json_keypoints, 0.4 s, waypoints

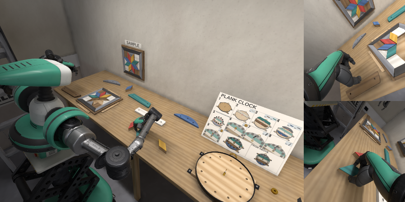R 408 -328 29, 0 -1 -100, 0 100 -1, 20, tips 15 22 124, 15 71 125, 7 44 68, -10 40 60, -21 40 54. L 403 415 186, 1 0 -100, -100 0 -1, 28, tips 15 -17 124, 15 -77 126, 6 -43 74, -10 -40 66, -22 -39 59. Base. Camera -97 -832 764, 64 52 -57, 64 -77 2
{"right": {"points": [408.1, -327.2, 149.4, 407.5, -348.0, 29.6, 407.6, -308.0, 29.3], "thumb": [15.1, 22.4, 124.1], "index": [14.9, 71.2, 125.3], "middle": [6.7, 43.6, 67.9], "ring": [-9.7, 40.3, 59.9], "little": [-21.3, 39.8, 54.1]}, "left": {"points": [402.3, 414.7, 306.2, 379.0, 414.8, 186.0, 427.3, 414.6, 186.3], "thumb": [15.3, -16.7, 124.4], "index": [14.9, -76.7, 125.7], "middle": [6.4, -43.4, 74.3], "ring": [-10.0, -40.5, 65.9], "little": [-21.6, -38.9, 59.5]}, "base": [0.0, 0.0, 0.000]}

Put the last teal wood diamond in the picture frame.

{"right": {"points": [409.5, -320.9, 179.8, 408.7, -334.1, 59.9, 409.3, -309.1, 59.7], "thumb": [15.9, 33.3, 121.8], "index": [17.0, 58.7, 122.3], "middle": [6.7, 43.6, 63.4], "ring": [-9.7, 41.3, 56.9], "little": [-21.4, 41.5, 51.0]}, "left": {"points": [402.4, 414.9, 306.0, 378.9, 415.0, 185.9, 427.5, 414.8, 186.2], "thumb": [15.0, -17.4, 124.4], "middle": [6.4, -43.2, 74.1], "ring": [-10.0, -40.5, 66.0], "little": [-21.4, -38.9, 59.5]}}
